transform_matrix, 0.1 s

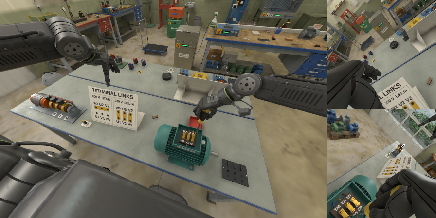R 449 -45 413, -1 -4 -100, -12 99 -4, 21, tips 13 21 104, 18 53 105, 3 56 104, -11 49 101, -23 52 92. L 444 369 528, 0 0 -100, -98 -21 0, 81, tips 13 10 103, 18 -89 104, 3 -90 105, -11 -90 102, -24 -88 86. Base. Camera 127 25 802, 61 21 -77, 33 -94 0
right matrix: -0.993 -0.118 -0.010 0.449 -0.117 0.992 -0.037 -0.045 0.014 -0.036 -0.999 0.413; gripper: 0.021; thumb: 0.013 0.021 0.104; index: 0.018 0.053 0.105; middle: 0.003 0.056 0.104; ring: -0.011 0.049 0.101; little: -0.023 0.052 0.092
left matrix: 0.209 -0.978 -0.001 0.444 -0.978 -0.209 0.000 0.369 0.000 0.001 -1.000 0.528; gripper: 0.081; thumb: 0.013 0.010 0.103; index: 0.018 -0.089 0.104; middle: 0.003 -0.090 0.105; ring: -0.011 -0.090 0.102; little: -0.024 -0.088 0.086
base: 0.000 0.000 0.000

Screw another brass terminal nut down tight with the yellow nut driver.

right matrix: -0.798 -0.603 -0.009 0.448 -0.602 0.798 -0.029 -0.045 0.024 -0.018 -1.000 0.414; gripper: 0.006; thumb: 0.014 0.048 0.094; index: 0.017 0.041 0.100; middle: 0.004 0.042 0.099; ring: -0.010 0.047 0.101; little: -0.023 0.053 0.092
left matrix: 0.209 -0.978 -0.001 0.444 -0.978 -0.209 -0.001 0.370 0.000 0.001 -1.000 0.528
